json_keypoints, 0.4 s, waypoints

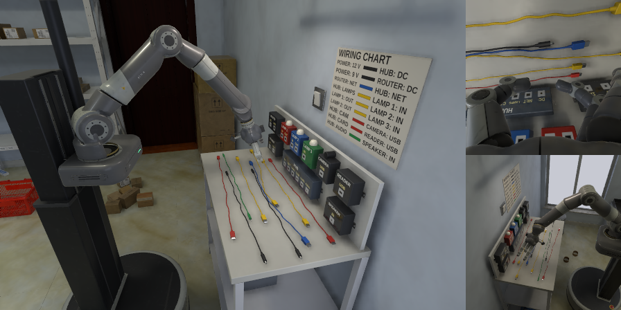R 685 263 96, 34 6 -94, 1 100 7, 45, tips 0 -35 158, 30 124 157, 0 33 160, -30 121 160. Camera 507 -860 671, 4 89 -45, 100 -4 -1
{"arm": {"points": [644.0, 255.8, 208.3, 684.4, 230.3, 93.6, 685.4, 295.0, 97.9], "thumb": [0.0, -35.3, 157.9], "index": [30.3, 124.4, 156.7], "middle": [0.0, 32.8, 160.1], "ring": [-30.3, 121.1, 160.2]}}

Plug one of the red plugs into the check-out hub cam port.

{"arm": {"points": [675.0, 310.1, 204.1, 733.9, 306.4, 94.8, 708.1, 365.3, 97.9], "thumb": [0.0, -35.3, 158.2], "index": [30.3, 124.5, 156.6], "middle": [0.0, 32.9, 160.0], "ring": [-30.3, 125.4, 156.0]}}
